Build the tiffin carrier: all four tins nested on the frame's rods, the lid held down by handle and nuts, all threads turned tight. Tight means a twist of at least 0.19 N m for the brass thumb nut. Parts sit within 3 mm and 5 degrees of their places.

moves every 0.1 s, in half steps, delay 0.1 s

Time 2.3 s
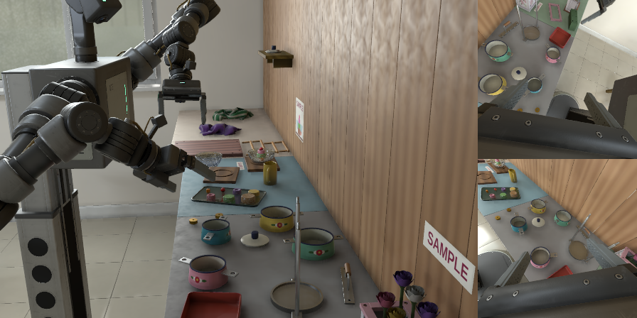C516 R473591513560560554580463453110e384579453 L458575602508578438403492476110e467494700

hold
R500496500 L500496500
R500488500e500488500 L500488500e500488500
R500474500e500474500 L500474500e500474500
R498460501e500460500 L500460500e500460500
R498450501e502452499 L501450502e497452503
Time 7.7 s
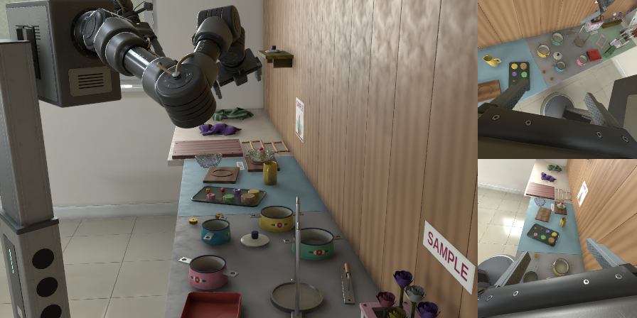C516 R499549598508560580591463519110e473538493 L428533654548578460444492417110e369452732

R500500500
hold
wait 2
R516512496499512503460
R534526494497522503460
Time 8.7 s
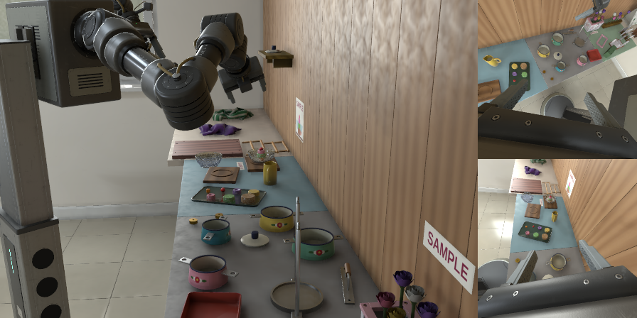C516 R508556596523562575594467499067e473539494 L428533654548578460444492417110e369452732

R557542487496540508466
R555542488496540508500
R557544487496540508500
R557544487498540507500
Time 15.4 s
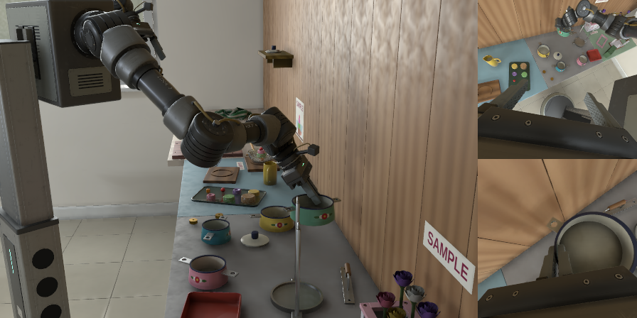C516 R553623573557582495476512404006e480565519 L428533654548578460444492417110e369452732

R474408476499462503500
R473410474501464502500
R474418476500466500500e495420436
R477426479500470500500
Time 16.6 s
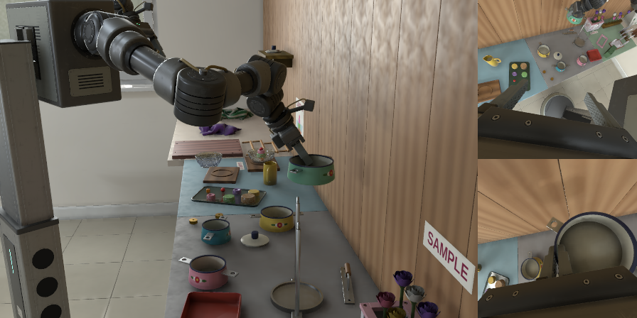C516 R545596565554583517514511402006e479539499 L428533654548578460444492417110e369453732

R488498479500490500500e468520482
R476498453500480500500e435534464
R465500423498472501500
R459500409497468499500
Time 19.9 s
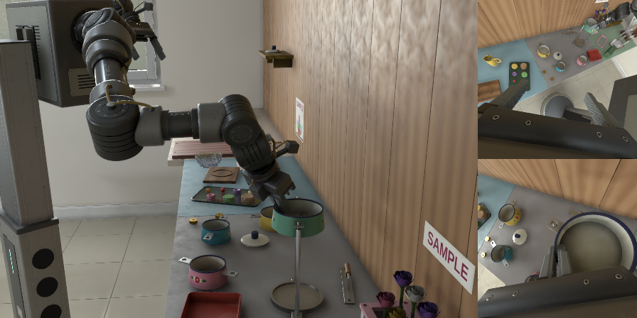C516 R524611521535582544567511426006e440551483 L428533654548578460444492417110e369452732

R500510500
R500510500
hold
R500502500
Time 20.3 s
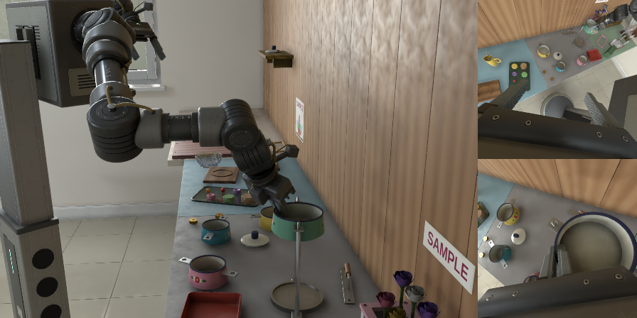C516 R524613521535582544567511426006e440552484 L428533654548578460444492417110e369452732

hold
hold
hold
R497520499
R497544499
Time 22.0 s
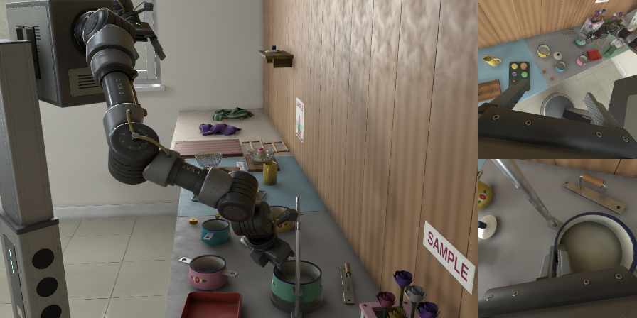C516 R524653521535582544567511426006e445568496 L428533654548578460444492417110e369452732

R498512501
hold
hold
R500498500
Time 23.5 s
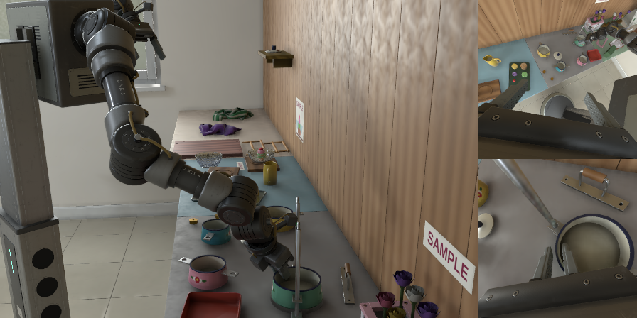C516 R524650521536582544567511426020e443566493 L428533654548578460444492417110e369452732

R498394501e479462467
R500386500e484458468
R501382502500500500506
R502380506
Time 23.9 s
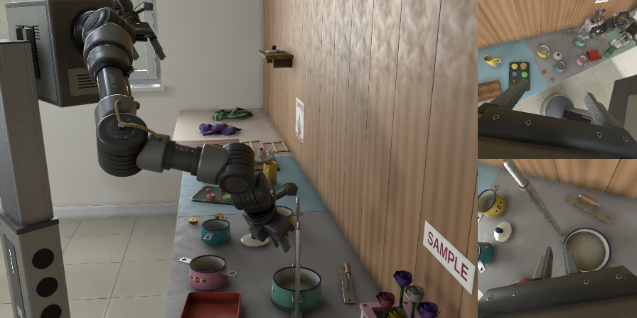C516 R524629521536582544566511426020e440558487 L428533654548578460444492417110e369452732

R503384518
R505390537500498500500
R510408560500496500500
R515430586497494499500
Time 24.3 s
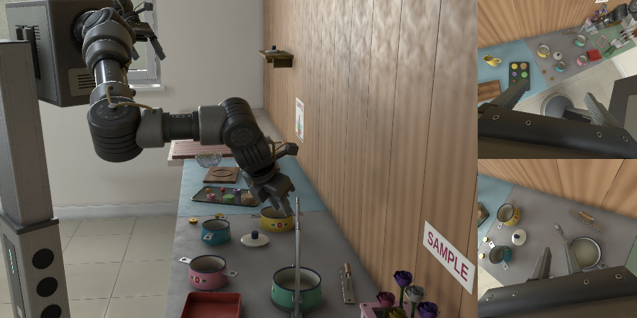C516 R525607525536583544567510426026e442550483 L428533654548578460444492417110e369452732

R518456604495492498500
R520478614495492498500
R521492618495492498500
R521498618497492497500
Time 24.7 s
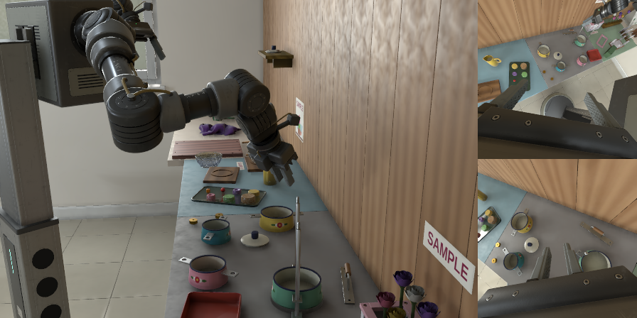C516 R528599546535584542570507429026e455547486 L428533654548578460444492417110e369452732

R519500619497492497500e587480538
R520500621497492497500e593472544
R519498613497492497500e590466545
R516498601497492497500e583468550
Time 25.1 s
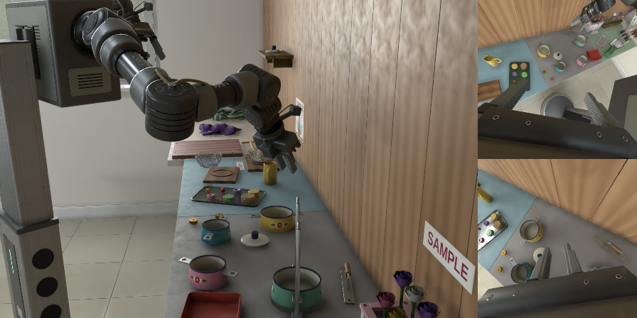C516 R532599569534584542574503433026e472541494 L428533654548578460444492417110e369452732

R515500591497494497500e569496558
R516506588497494497500e556534571
R516512594497494497500
R518526600495492498500
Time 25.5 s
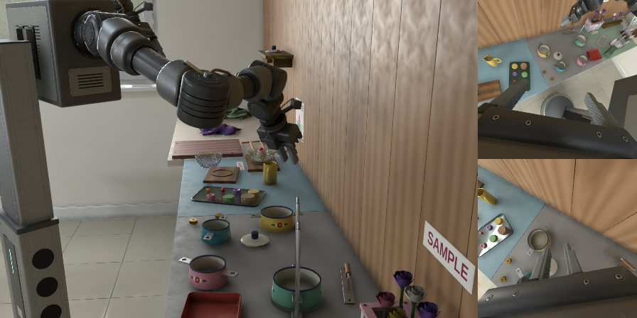C516 R535600587534585541577500436026e484546507 L428533654548578460444492417110e369452732

R516546601494490496500
R515570591494488496500
R511592569494490496500
R507604542494492496500
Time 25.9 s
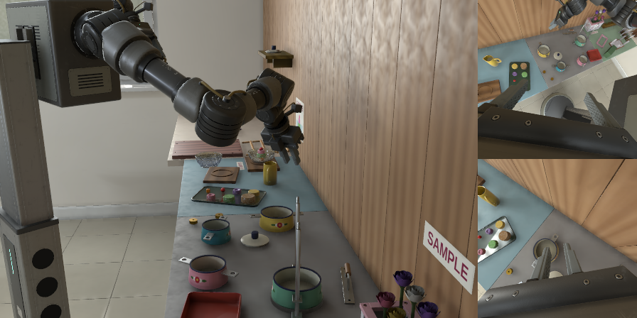C516 R539610606533586540581496442026e489560525 L428533654548578460444492417110e369452732

R501614521496492495500
R500610504496492495500
R499604496496494495500
R500586496496496495500e472538511
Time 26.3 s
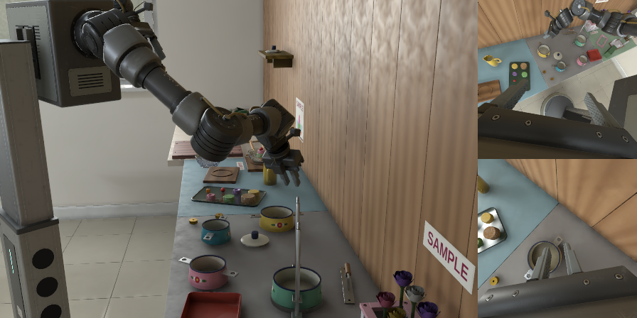C516 R539632610533586539584492447026e484569530 L428533654548578460444492417110e369452732

R500570496499496496500
R499548498
R499524496499500498500
R499506498
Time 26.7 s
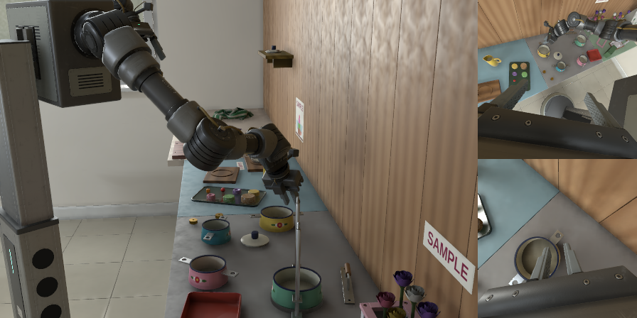C516 R539644610534586538585490449026e481573532 L428533654548578460444492417110e369452732

hold
hold
R502512499
R502526499
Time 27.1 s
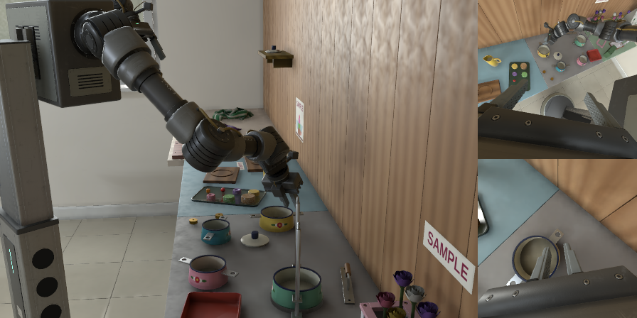C516 R540645610534586538585489448026e481574532 L428533654548578460444492417110e369452732

R500536500
R500536500
R500534500
R500532500
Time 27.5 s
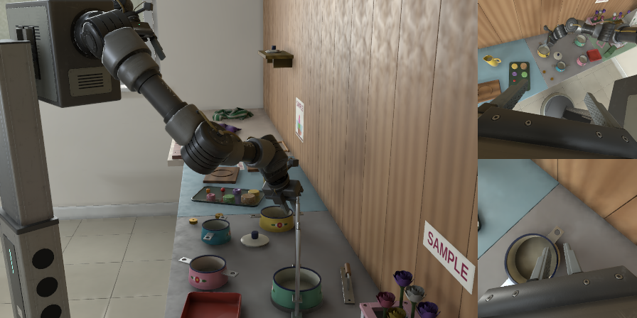C516 R540652610534586538585489448026e479576534 L428533654548578460444492417110e369452732

R498530501
R498528501
R499518498
R500506500
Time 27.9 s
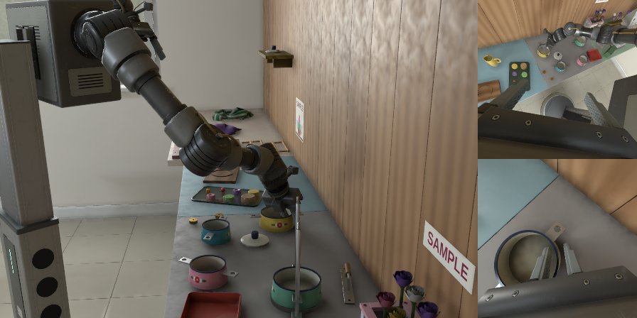C516 R540657610534586538585489448026e478578536 L428533654548578460444492417110e369452732

hold
R500500500500498500474
hold
R500500500500500500500
hold
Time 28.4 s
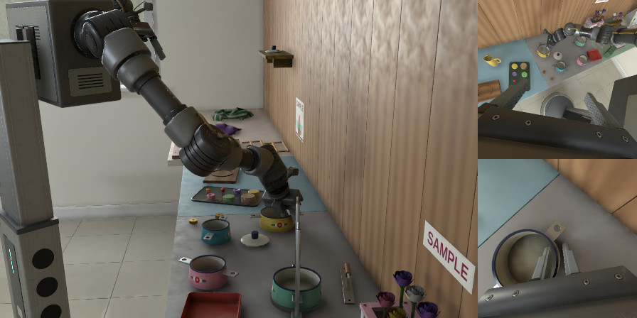C516 R540658610534586538585489449008e479578536 L428533654548578460444492417110e369452732

hold
hold
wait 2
R500474500
R500446500
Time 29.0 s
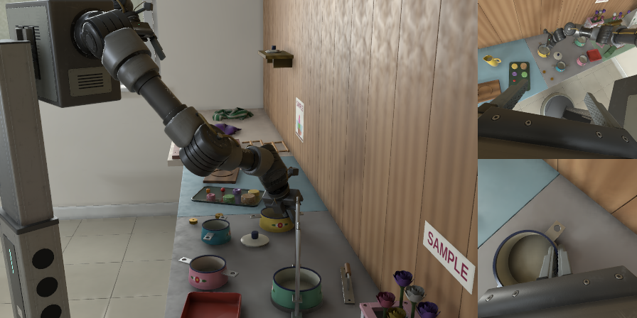C516 R539657610534586538585489449006e479577535 L428533654548578460444492417110e369452732

R500422494500502500500e508476471
R499412485500506500500
R496416465500516500500
R495424446500526500500
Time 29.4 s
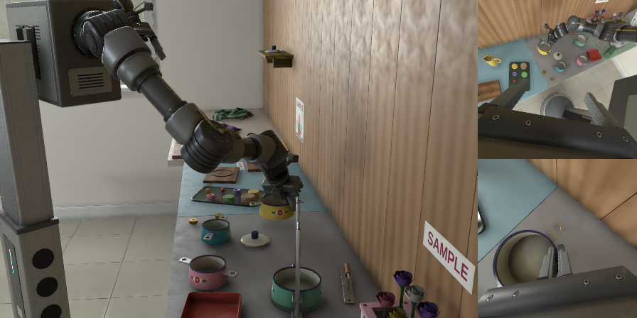C516 R539642608536586537584489446005e480572528 L428533654548578460444492417110e369452732

R492436428500532500500
R492442417500538500500
R491446414501540502500
R491446414501540502500
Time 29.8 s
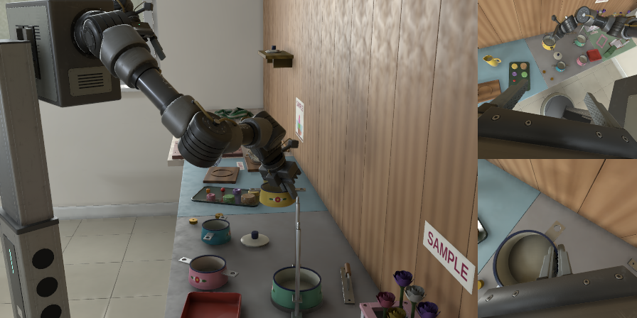C516 R538630594543586528569489429005e479564516 L428533654548578460444492417110e369452732

R491446414500540500500e494454451
R490446416498540501500
R489446414498540501500
R491444414500540500500
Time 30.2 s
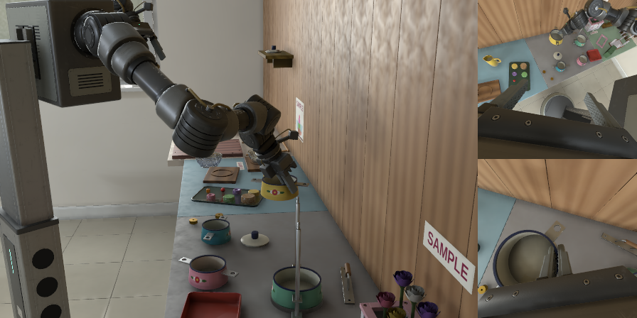C516 R536619577549586516548489413005e478554507 L428533654548578460444492417110e369452732

R490446412500540500500
R490446412500540500500e514406465
R488446412500540500500e520386473
R487448413499540503500
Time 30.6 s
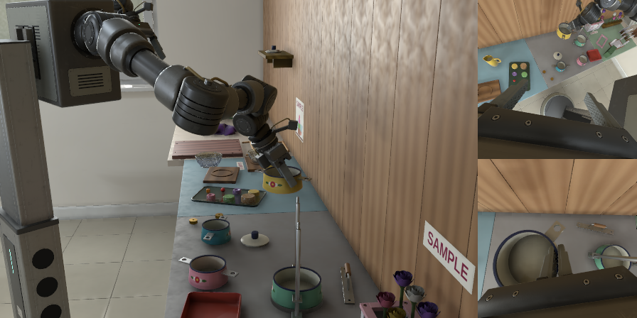C516 R534608560552586502523489403005e481536499 L428533654548578460444492417110e369452732

R488450421501538502500e510398481
R490454429500534500500e494446483
R490464440500528500500e483486483
R491470448500524500500e482502486
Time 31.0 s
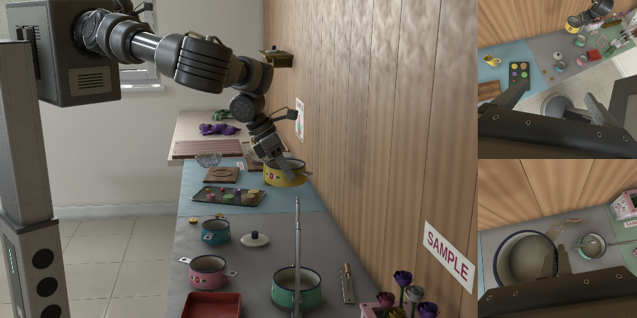C516 R532599545550586490499489401005e480523495 L428533654548578460444492417110e369452732

R496480465500516500500
R498490484
hold
hold
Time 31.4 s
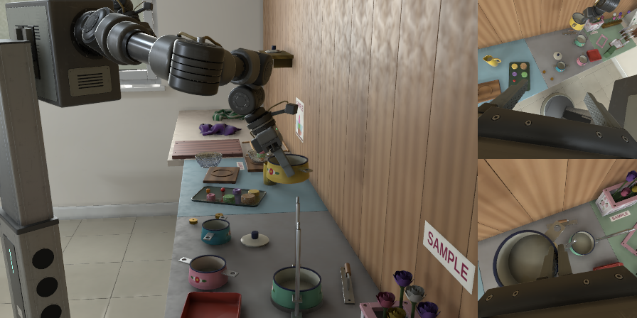C516 R531596539549586486490489401005e479524494 L428533653548578460444492417110e369452732

hold
hold
hold
hold
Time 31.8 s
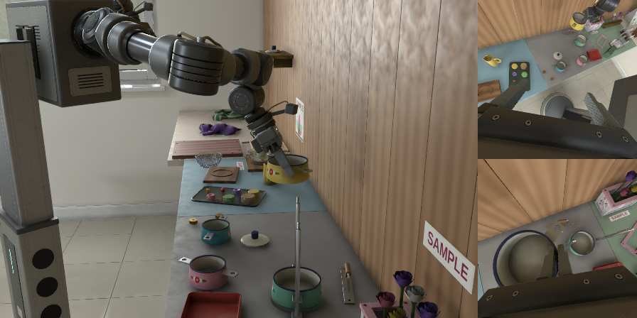C516 R531596540549586486490489401005e479524494 L428533654548578460444492417110e369452732

R500500500
hold
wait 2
R495500474500512500500e492502495
R491500448500524500500e484494487
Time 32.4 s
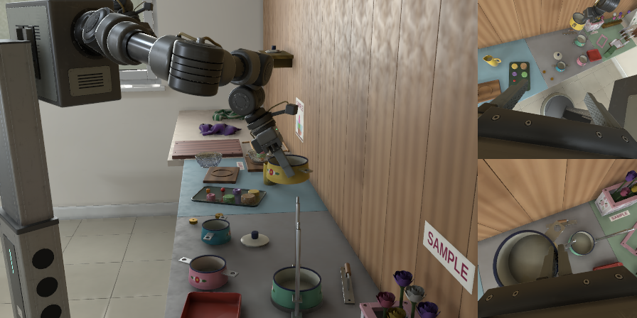C516 R531596539549586485489489401005e478524493 L428533654548578460444492417110e369452732

R489500425500534500500e478486481
R488498417500538500500e480472480
R487498413500540500500e478474481
R489500425500534500500e479484484
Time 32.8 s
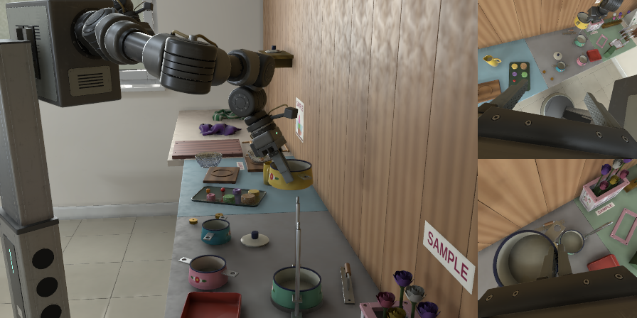C516 R529596525544586475467489406005e473520489 L428533654548578460444492417110e369452732

R494500455500520500500e488490492
Re499496498
hold
hold
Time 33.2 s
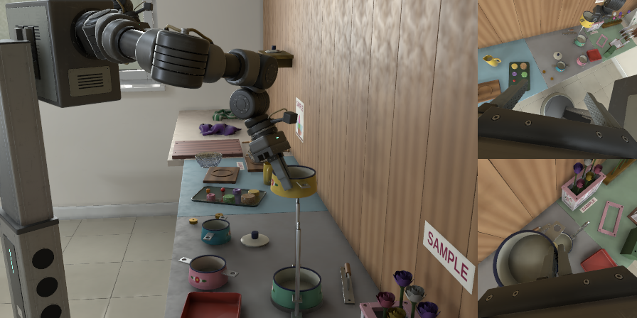C516 R528596517541586470456489411005e472519488 L428533653548578460444492417110e369452732

hold
hold
R500498477504500494500e457530478
R499500453509502490500e414564458
